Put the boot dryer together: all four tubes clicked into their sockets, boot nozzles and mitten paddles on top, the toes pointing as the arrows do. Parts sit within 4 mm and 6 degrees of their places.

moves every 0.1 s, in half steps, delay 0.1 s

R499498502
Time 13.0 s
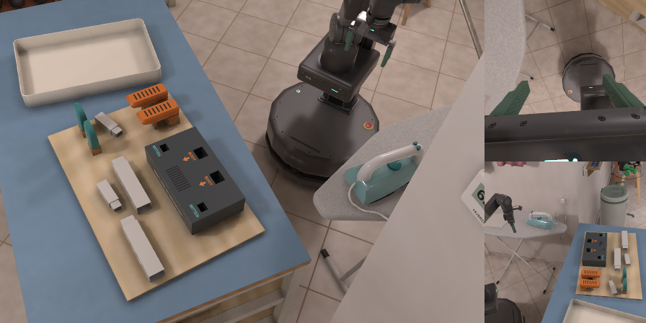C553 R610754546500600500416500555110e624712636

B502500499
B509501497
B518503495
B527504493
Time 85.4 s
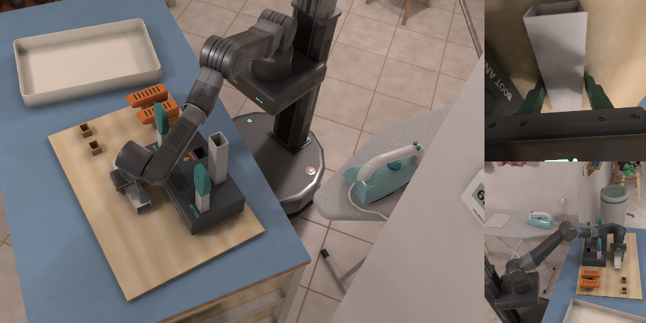C553 R438814462482594529415500448058e502734515

hold
hold
R499498504500500500490
R499480502498502499490
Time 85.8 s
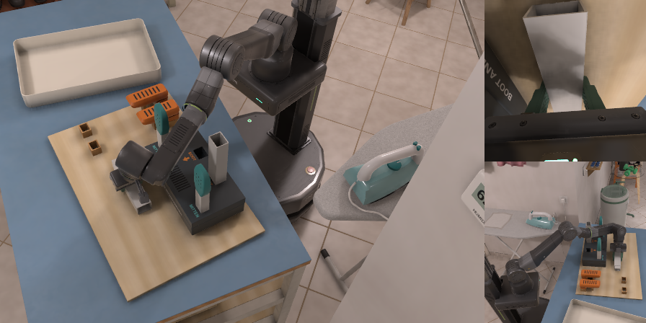C553 R438813462483594529415500448044e502734515

R501448503496504499490
R504416501491510497500
R508400501484518492500
R510392501479524488500
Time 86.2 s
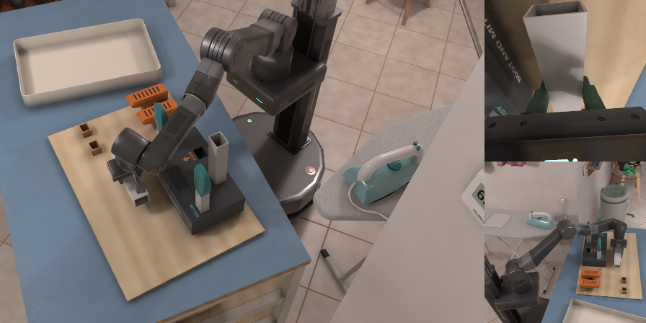C553 R439795461489597522410499457044e502726519

R511390499477526488500
R509394499476526490500
R507398498475526492500
R509398499475526493500
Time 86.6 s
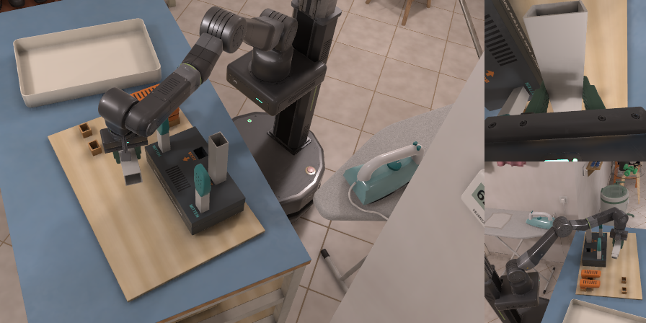C553 R441775461498600507404500474044e502715527

R509400499474526495500
R505402498472526497500
R505406498472526497500
R507406498473526497500
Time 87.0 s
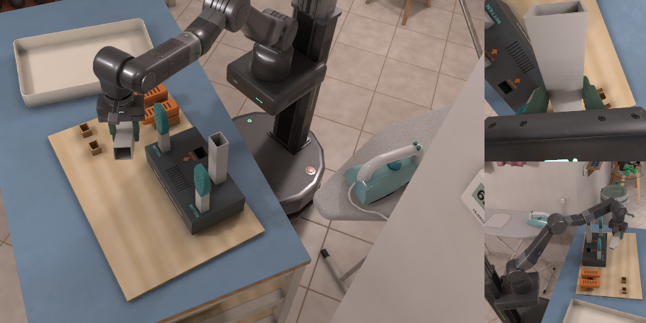C553 R442753460501599486400500494044e504705536

R507406498475526500500
R512410502474526502500
R521414507472526503500
R535422514473526505500
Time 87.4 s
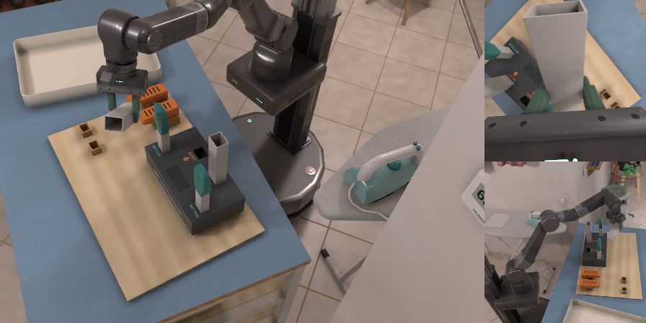C553 R446731460494593464401500517044e511693547

R551436524475528506500
R564456528475526506500
R571474533474526508500
R572490535476526509500
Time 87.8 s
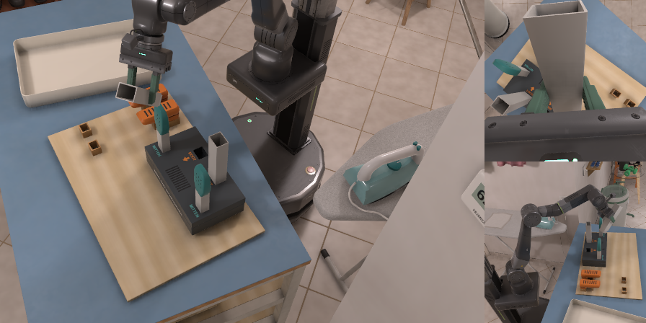C553 R458723465481585451406500535044e527678566

R574500536475526511500
R574512536476526513500
R572522537476526513500
R564534535478526514500
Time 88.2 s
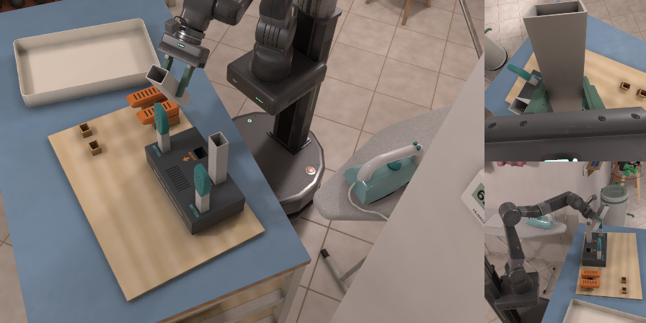C553 R476727474460570441417499555044e541671586

R551548530481524512500
R540556524481522512500
R528560518483522513500
R519562513485520512500
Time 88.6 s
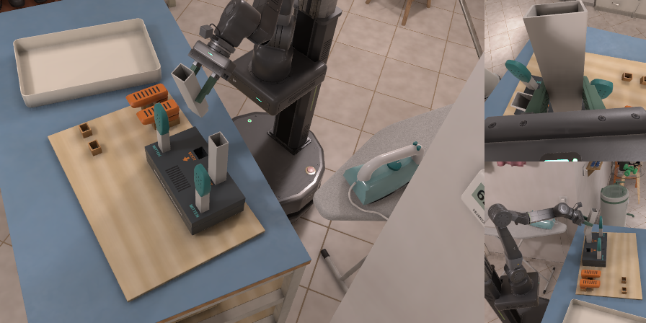C553 R483737478445559441426499567044e545670592

R512568508485518512500
R506572506487520514500
R504576506486520516500
R504580506486520516500
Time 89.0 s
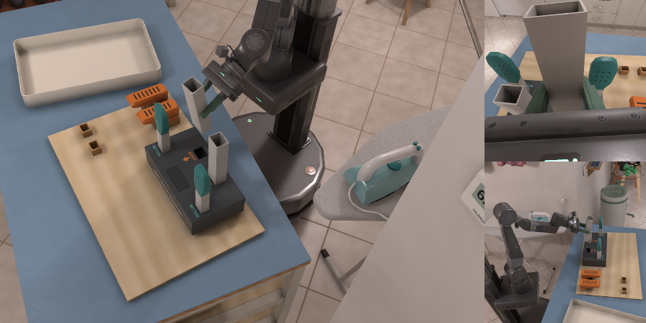C553 R486756480429545446439499579044e542672582

R502584507486520516500
R502576505489516513500
R501560503493510508500
R501534503
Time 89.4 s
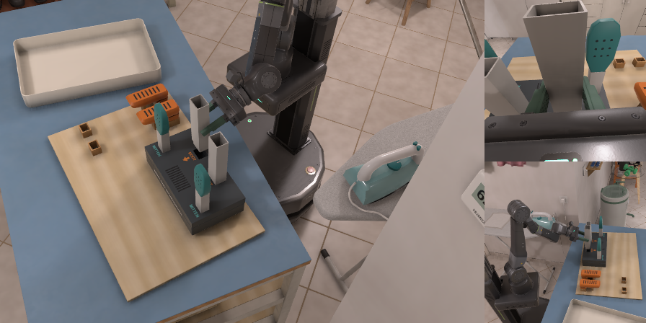C553 R486771480420535451447499585044e538678564

R499512502497502501500
hold
hold
R499502504
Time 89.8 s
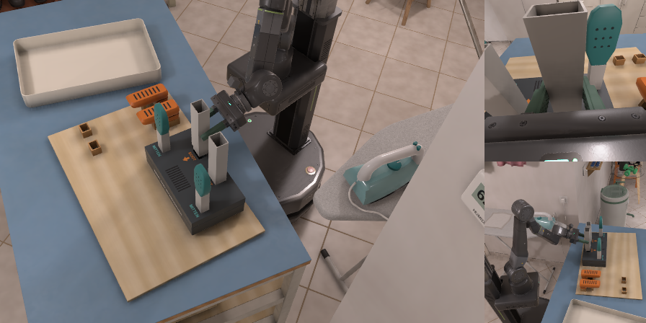C553 R486772480420534451448500585044e537679562

R499508504
R499512502
R501512503
R501512503
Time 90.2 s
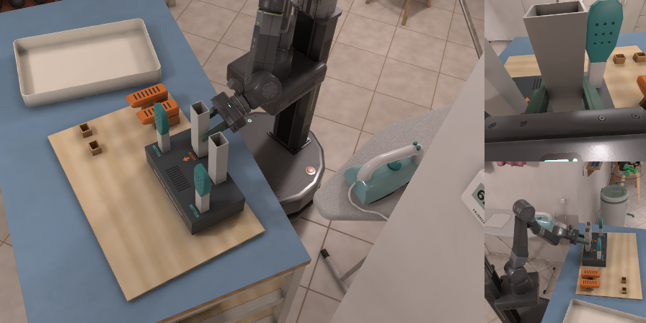C553 R486775481420534451448500585044e537679560

R499516502
R499520502
R499522502
R501520503
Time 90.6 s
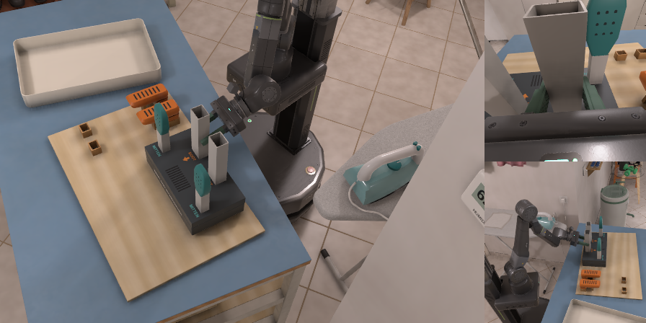C553 R486780481420534451448500585044e535681556

R501518503
R499520502500500500500
R499524502
hold
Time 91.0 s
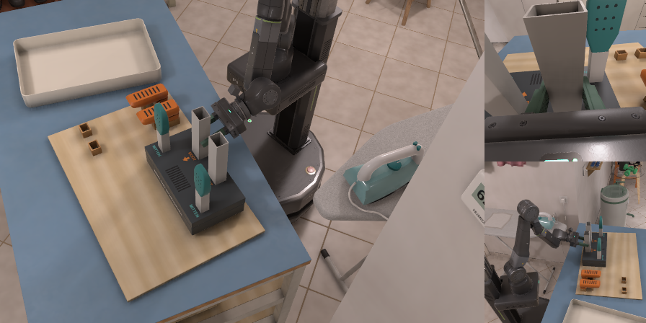C553 R486780480419532451448500585044e535682554

hold
hold
R499512504
R499502504
R499498504
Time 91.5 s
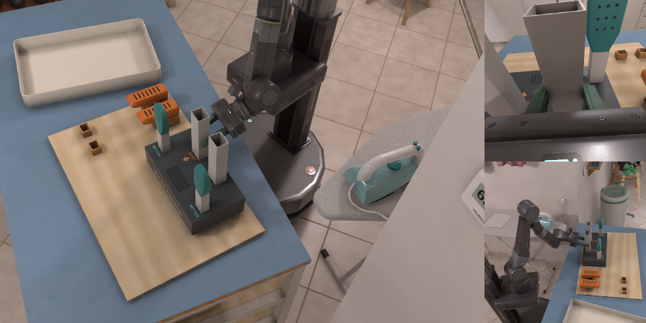C553 R486780480419532451448500585044e535682554

R499496504
hold
hold
R499496504501500496515
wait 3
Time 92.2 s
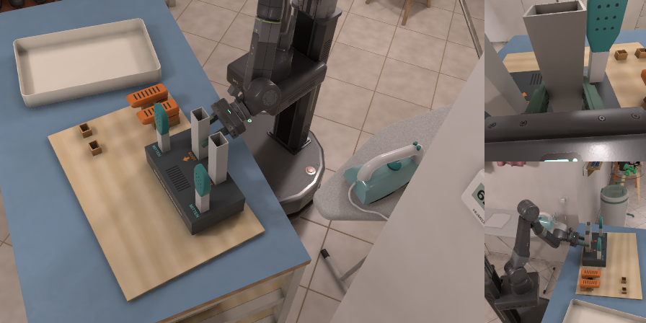C553 R486780481419533451448500585059e535682555

hold
hold
R515494512
R541482527
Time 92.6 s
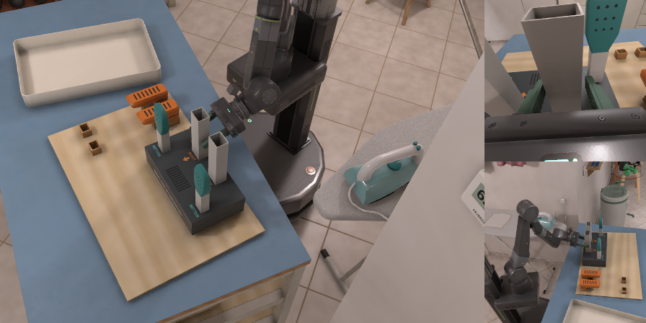C553 R487779481420534451448500585059e536681556

R551458537504500495500
R539430539509500486500
R515410535513502479506
R496404530515502475500
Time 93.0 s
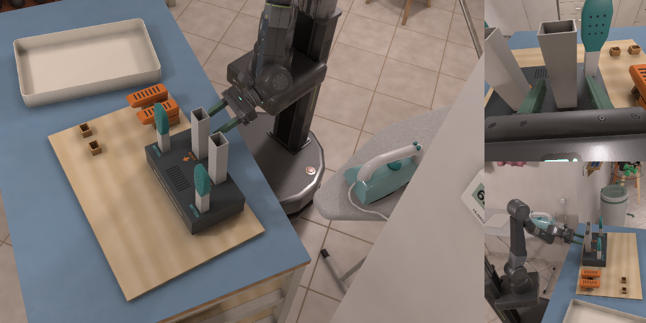C553 R495765489423544454448500586059e544673577

R476412534515500474500
R455428550517500474500
R441450566518500472500
R434474575518500472500
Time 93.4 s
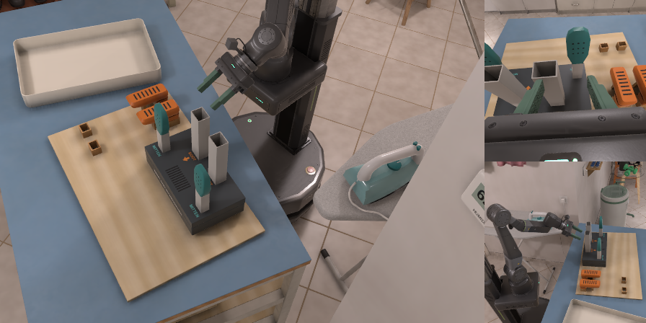C553 R488750497433562459448500585065e547670600

R428490579518502472500
R425502582521502471500
R426508585521502471500
R429510583521502471500
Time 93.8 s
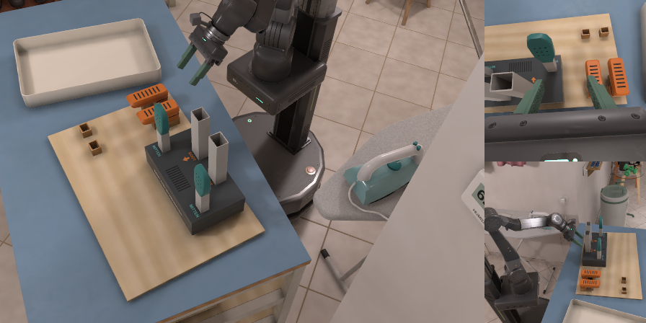C553 R473748515449580468448501585065e548670606

R429516583521500469500
R430528582521500469500
R436548575521502471500
R448572567521502471500
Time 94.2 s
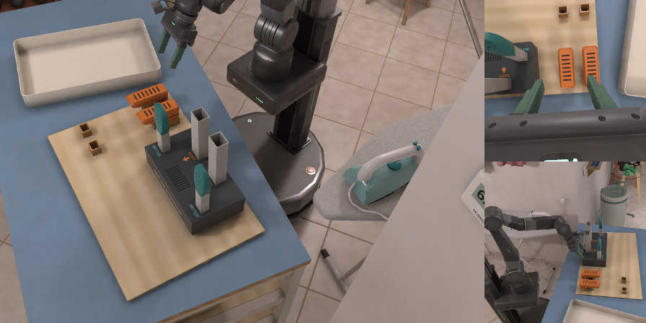C553 R458752532468593479447501585065e543670598

R462592550520502473500
R478604535517502474500
R490608524517500476500
R496602518516500478500
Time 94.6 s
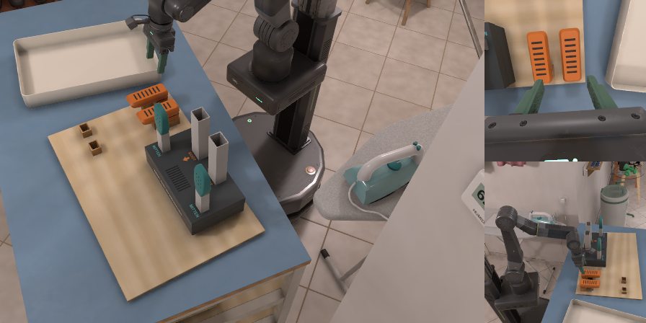C553 R451773542488599492448501585065e527673585

R498588512512500483500
R502572507506500489500
R502546505504502495500
R503518503
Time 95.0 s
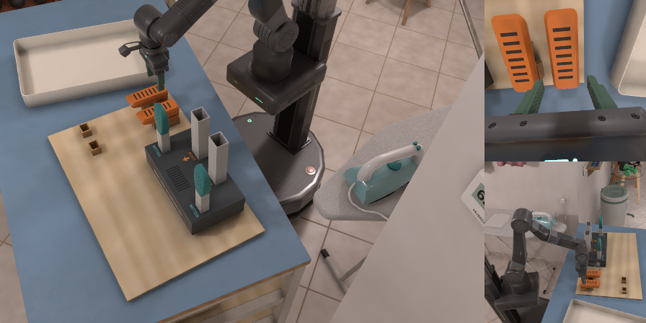C553 R450791544500600500448500585065e516678577

R502502501
hold
hold
hold
hold
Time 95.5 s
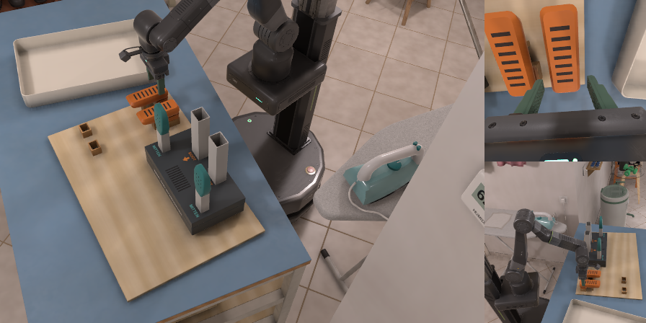C553 R450792544500600500449500586065e516678577

R502498501
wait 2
R503512499498498499500
R504524499
R504532501
R501534503
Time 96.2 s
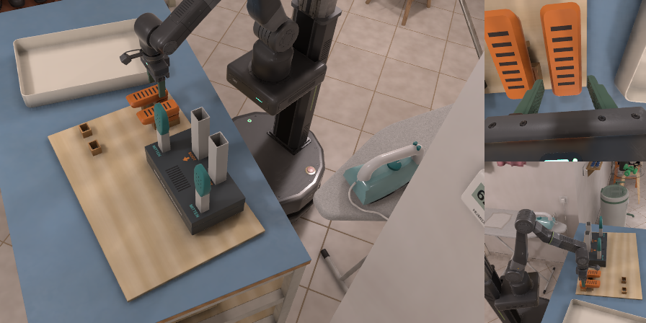C553 R451798544501600500448501585065e514679575

R501532503
R502524501
R502516501
R502508501
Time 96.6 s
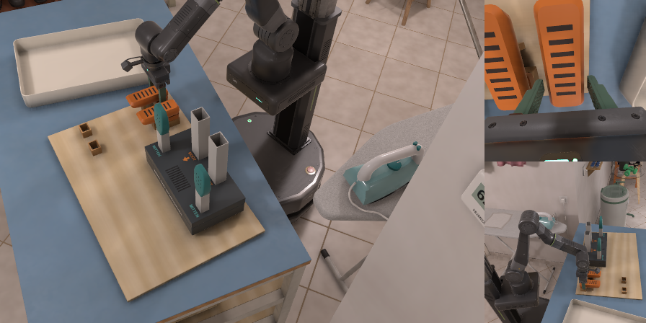C553 R450803543500600499448501585065e511681573

hold
hold
R502498501499500502460
R502498501499500502460
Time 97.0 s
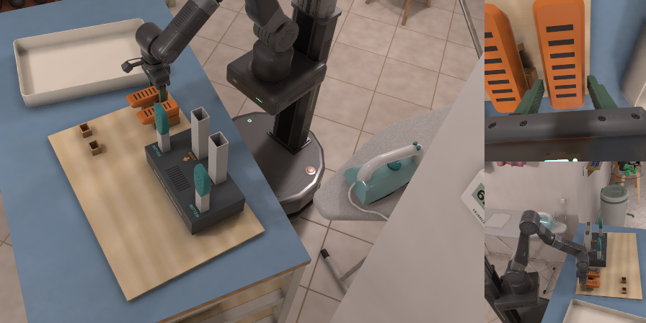C553 R451803543500600499448500585065e511681573

R502498501500500500460
R499500502500500500460
R500500500500500500490
R502500501500500500490
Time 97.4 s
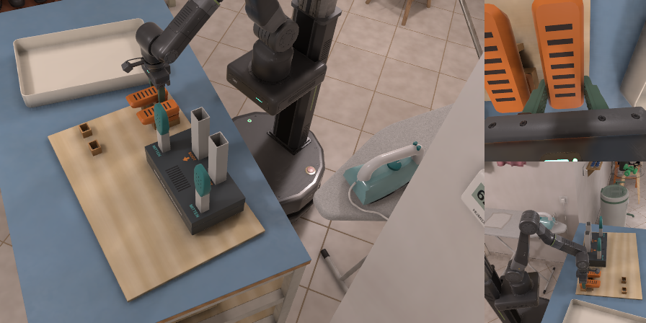C553 R450803543500600499448500585049e511681573

R502494501500500500490
R501466503
R501434503
R504408501
R503396499
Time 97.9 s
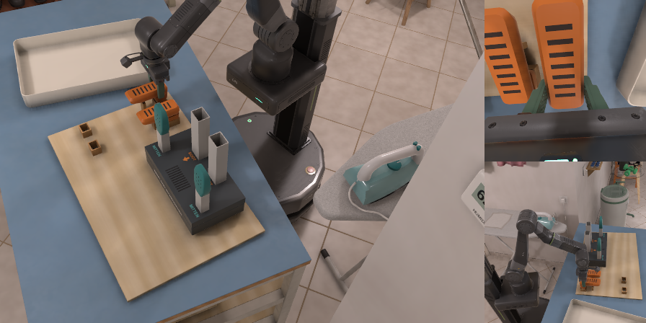C553 R451791544500600499448501585049e517677578

R504392495
R506394494
R507394492
R508392490
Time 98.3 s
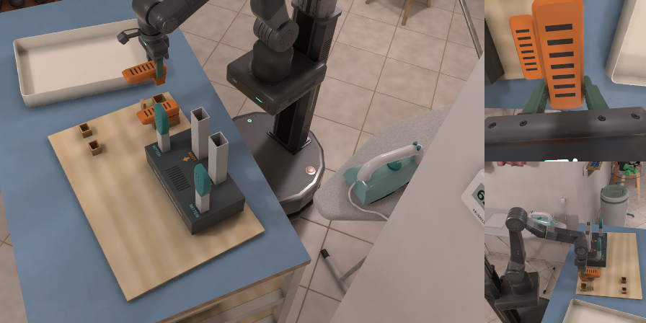C553 R451767542500600499448500585049e526673585

R509394486
R513398479
R522406465
R533418448
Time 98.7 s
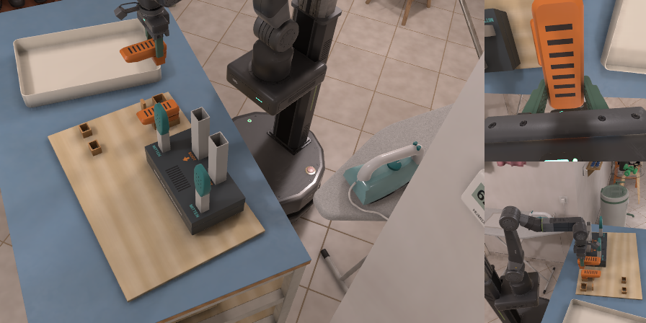C553 R454747538500600499448500585049e531672588

R542440432
R549460420
R553480413
R555494409
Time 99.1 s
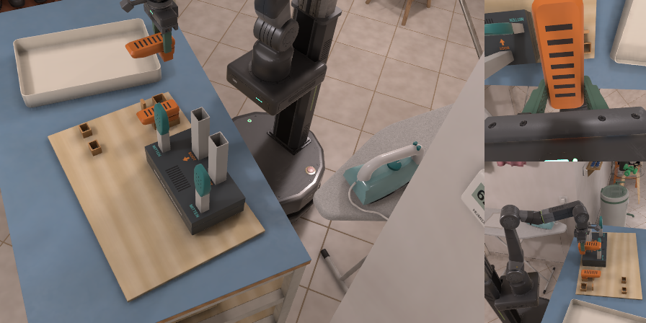C553 R465735520500600500448500585049e532673583

R557498409
R557500409
R557502409
R554504411
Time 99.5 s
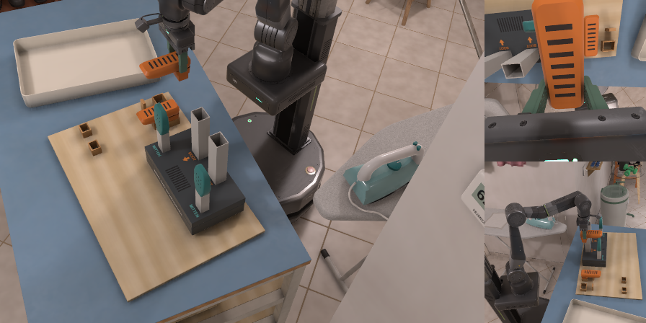C553 R477735499500600500448500585049e532675573

R550508416
R547514425
R535524448
R518530472
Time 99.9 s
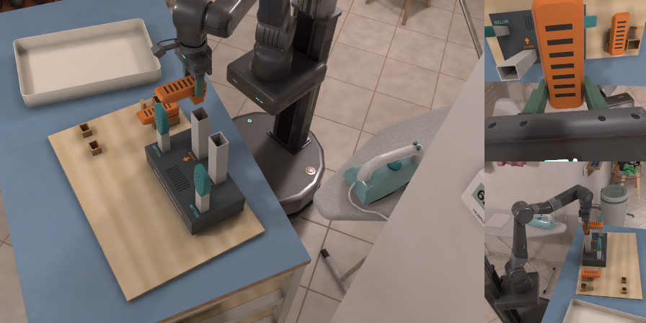C553 R487739482500600500448500585049e533678563

R507520492
R503506499
hold
hold
